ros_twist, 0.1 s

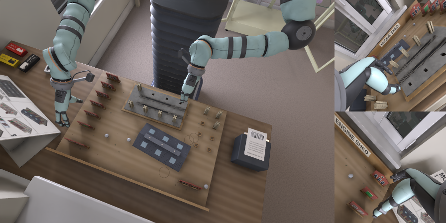R 633 -246 147, 0 0 -100, 100 0 0, 81, tips 13 -10 103, 18 89 104, 3 90 105. L 405 112 107, 3 0 -100, -100 -1 -3, 20, tips 13 -17 104, 13 -62 105, 6 -37 62. Base. Camera 770 132 758, -39 -9 -92, -33 94 4

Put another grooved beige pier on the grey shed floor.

right_twist: {linear: {x: 0.000, y: 0.000, z: 0.000}, angular: {x: 0.00, y: 0.00, z: 0.00}}
right_gripper: {position: 0.081}
right_thumb: {thumb_x: 0.000, thumb_y: 0.000, thumb_z: 0.000}
right_index: {index_x: 0.000, index_y: 0.000, index_z: 0.000}
right_middle: {middle_x: 0.000, middle_y: 0.000, middle_z: 0.000}
left_twist: {linear: {x: 0.005, y: 0.229, z: 0.003}, angular: {x: -0.04, y: 0.03, z: -0.05}}
left_gripper: {position: 0.020}
left_thumb: {thumb_x: 0.000, thumb_y: 0.000, thumb_z: 0.000}
left_index: {index_x: 0.000, index_y: 0.000, index_z: 0.000}
left_middle: {middle_x: 0.000, middle_y: 0.000, middle_z: 0.000}
cmd_vel: {linear: {x: 0.000, y: 0.000}, angular: {z: 0.00}}
